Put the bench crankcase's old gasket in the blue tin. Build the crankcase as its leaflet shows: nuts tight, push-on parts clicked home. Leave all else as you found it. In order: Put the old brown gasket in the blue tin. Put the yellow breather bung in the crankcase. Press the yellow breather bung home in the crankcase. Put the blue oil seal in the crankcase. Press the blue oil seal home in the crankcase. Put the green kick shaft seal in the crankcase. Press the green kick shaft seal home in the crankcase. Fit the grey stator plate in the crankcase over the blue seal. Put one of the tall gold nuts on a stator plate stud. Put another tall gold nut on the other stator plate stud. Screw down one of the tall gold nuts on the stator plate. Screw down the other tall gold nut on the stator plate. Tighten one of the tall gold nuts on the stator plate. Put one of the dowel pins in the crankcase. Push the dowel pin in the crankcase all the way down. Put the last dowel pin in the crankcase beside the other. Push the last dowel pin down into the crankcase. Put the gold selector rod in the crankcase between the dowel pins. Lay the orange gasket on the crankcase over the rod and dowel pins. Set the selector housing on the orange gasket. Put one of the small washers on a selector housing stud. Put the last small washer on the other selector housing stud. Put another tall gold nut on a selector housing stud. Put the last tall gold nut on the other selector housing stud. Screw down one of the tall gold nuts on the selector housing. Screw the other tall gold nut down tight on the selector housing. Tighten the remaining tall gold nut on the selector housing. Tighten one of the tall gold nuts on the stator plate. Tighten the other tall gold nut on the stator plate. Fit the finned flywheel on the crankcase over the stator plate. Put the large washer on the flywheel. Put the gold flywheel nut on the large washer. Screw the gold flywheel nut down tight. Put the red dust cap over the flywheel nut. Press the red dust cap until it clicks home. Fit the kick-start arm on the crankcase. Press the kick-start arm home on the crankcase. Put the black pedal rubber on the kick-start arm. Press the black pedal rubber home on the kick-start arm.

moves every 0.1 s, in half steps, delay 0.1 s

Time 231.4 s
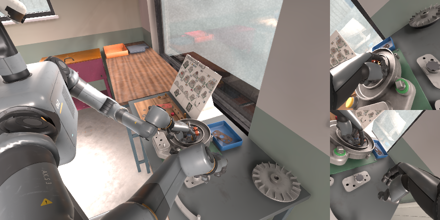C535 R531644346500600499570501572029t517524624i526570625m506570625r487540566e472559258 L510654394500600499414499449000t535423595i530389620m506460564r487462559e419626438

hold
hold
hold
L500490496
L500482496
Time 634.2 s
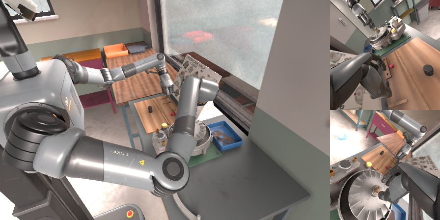C535 R520633416501600500457501590026t517525624i525568625m506568625r487540567e496596315 L493651499500600500453500588017t517477607i526430609m506456575r487459567e409603478

R499504498500514500500
R500504500501522502500
R497504499501526502500
R499506498500528500500
R500508500500524500500
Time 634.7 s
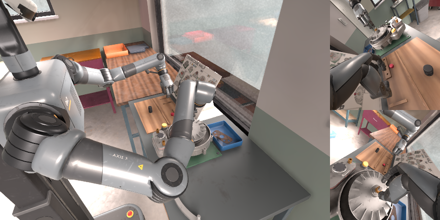C535 R519634415500600500475500597026t517525624i525568625m506568625r487540567e495599311 L493651499499600500453500588017t517477607i526430609m506456575r487459567e409603478

R498512501500518500500
R500522500502510499500
R499530498
R499528498500500500500
R500516500
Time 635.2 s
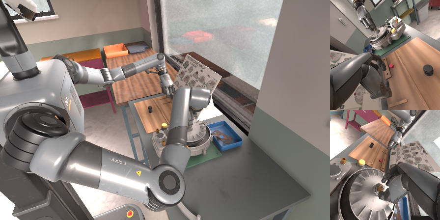C535 R519639415501600500486500599026t517525624i525568625m506568625r487540567e493602309 L493651499500600500453500588017t517477607i526430609m506456575r487459567e409603478

R500510500
R500508500
hold
hold
R499498498t500503500i500497500m500497500
R499496498t500505500i500495500m500495500
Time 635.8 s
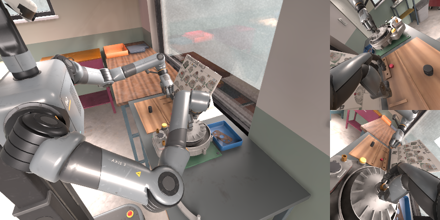C535 R519641415501600500486500599026t517525624i525568625m506568625r487540567e493602309 L493651499500600500453500588017t517477607i526430609m506456575r487459567e409603478

R500496500t500505500i499495500m500499500
Rt500505500i500499500m500500499
Rt500504499i500497499m500496499r500500499
Rt501508497i500495498m500494498r500500498
Rt501507498i500495499m500494499r500500497
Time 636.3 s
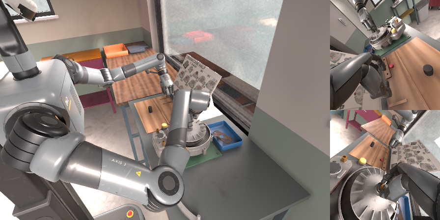C535 R519641415501600500486500599017t517531624i525564625m506566624r487540567e493602309 L493651499500600500453500588017t517477607i526430609m506456575r487459567e409603478

Rt501507498i500495499m500496499
Rt501507498i500495499m500496499r500500498
Rt501509498i500494499r500501498
Rt501510497m500496498
Rt501511497i499493498m500495498r500501498
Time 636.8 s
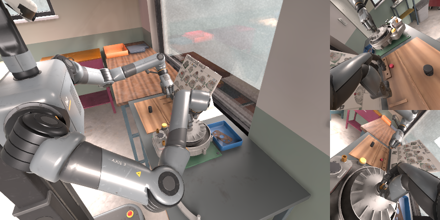C535 R519641415501600500486500599014t516532623i525562625m506563624r487541563e493602309 L493651499499600500453500588017t517477607i526430609m506456575r487459567e409603478

R500498500500504500500t502513497m500494498r500500498
R500496500500510500500t502514496i499492497m500493497
R500496500500512500500
R500496500500514500500t503516495i499491498m500491497r500500499
R500496500500516500500t504517494i499491497
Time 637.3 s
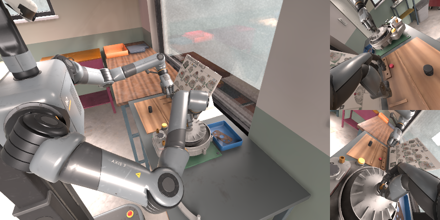C535 R519641415500600500493500600013t515533623i525561624m506563624r487541561e492603308 L493651499499600500453500588017t517477607i526430609m506456575r487459567e409603478

R500498500500516500500t504518494i499490497m500490496
R500498500500514500500t505519493
R500498500500514500500t505521493
R500498500500516500500t506521492i499490496m500489495
R500498500500516500500t506522492i499489496m500488495
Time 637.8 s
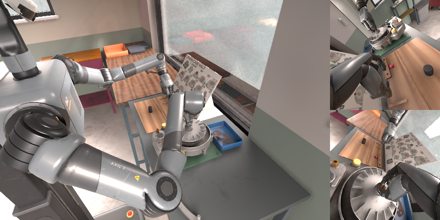C535 R519641415500600500507500600012t515533623i525561625m506563625r487541560e491605307 L493651499499600500453500588017t517477607i526430609m506456575r487459567e409603478

R500498500499516498500t506523491m500488494r500501499
R500498500499516498500t507524491i499489496m500487494
R500498500500516500500t507525490i499488496
R500498500500516500500t508526489m500486493
R500498500500516500500t509527489
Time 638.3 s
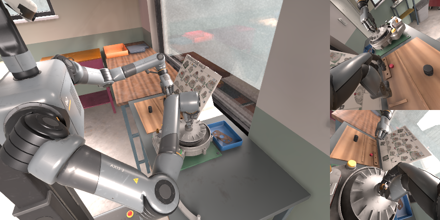C535 R519641416500600501521499598012t513533623i525560624m506563625r487542559e489607307 L493651499500600500453500588017t517477607i526430609m506456575r487459567e409603478

R502498499500514500500t509528488i499487495m500485492r500500499
R500498500500514500500
R500498500498516501500t509529487i499485494m500484492
R500498500498516501500t510530487
R498498501500516500500t510531486i499484494r500500499
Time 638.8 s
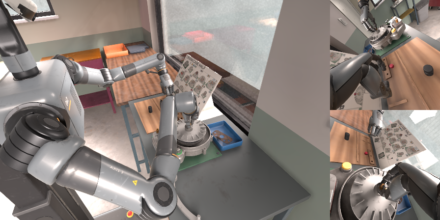C535 R519641415500600500535500594011t514533623i525561625m506562624r487542558e488609307 L493651499499600500453500588017t517477607i526430609m506456575r487459567e409603478

R498498501499516498500t510532485
R498498501500516500500t510533484i499483493m500483491e500500504
R498498501500516500500
R498498501498516501500t511535483i499482492m500482491r500501499
R498498501498516501500
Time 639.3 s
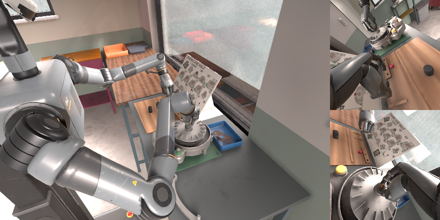C535 R519641415501600501548499588011t514534623i525561625m506562624r487542558e487610308 L493651499499600500453500588017t517477607i526430609m506456575r487459567e409603478

R498498501500516500500
R498498501500516500500t512536482i498481492m500489495
R499498503498516501500
R499498503498516501500
R499498503500516500500
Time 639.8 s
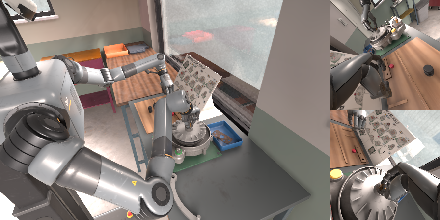C535 R519641415500600500560500580009t514534623i525561624m506558623r486543557e485612309 L493651498499600500453500588017t517477607i526430609m506456575r487459567e409603478

R498498501500516500500
R499498503500516500500
R499498503500516500500
R499498503500516500500
R499498503497516499500t514536482
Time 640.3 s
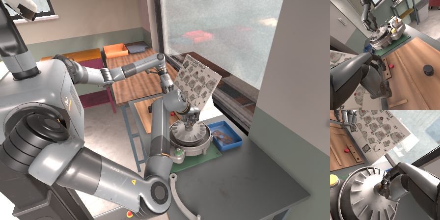C535 R519641415500600501570499571009t513534623i525561625m506558623r486543557e484614311 L493651498499600500453500588017t517477607i526430609m506456575r487459567e409603478

R499498503497516499500
R499498503500516500500
R499498503500516500500
R499498503500518500500
R499498503500518500500
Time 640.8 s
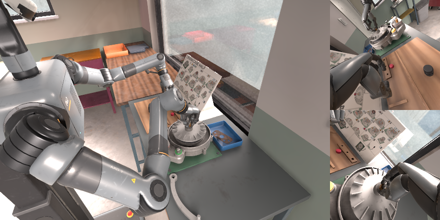C535 R519641415501600500580499561009t513534623i525561625m506558623r486543557e483615314 L493651498499600500453500588017t517477607i526430609m506456575r487459567e409603478

R499498503500516500500
R499498503498516501500t516536482i498479491m500491495
R500498504498516501500
R499498506500518500500m500493497
R499498506500514500500
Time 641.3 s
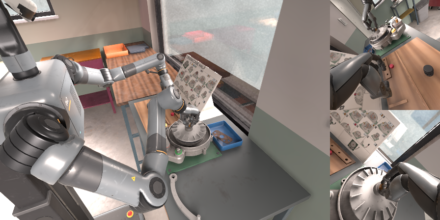C535 R519641415500600500587500549008t514534623i525562625m506555622r486543557e482616317 L493651498499600500453500588017t517477607i526430609m506456575r487459567e409603478

R500498504500508500500
hold
hold
Rt516536481m500495497
R501500502500500500500
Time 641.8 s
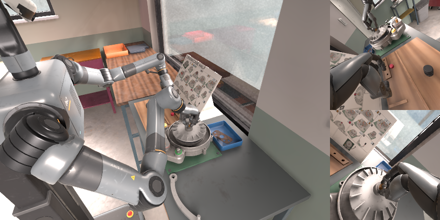C535 R519641415500600501589499545007t514534623i525562625m506553622r486543557e481617317 L493651498500600500453500588017t517477607i526430609m506456575r487459567e409603478

hold
Ri498477490m500497499
hold
Rt514534483i498478490m500498499
Rt507517494i499489496m500499499
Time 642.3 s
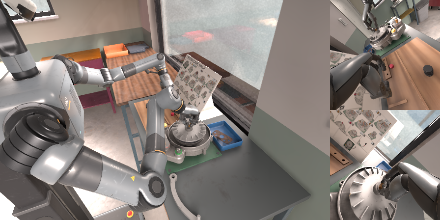C535 R519641415501600501589499545007t516534623i525562625m506553621r486543557e481617317 L493651498500600500453500588017t517477607i526430609m506456575r487459567e409603478

R500500504t499500500i500500501m500500499
Rt500499500i500501500m500501500
Rt500499500i500502500m500502500
Rt501499499i500502499m500503500
Rt501498500i500503500m500505501
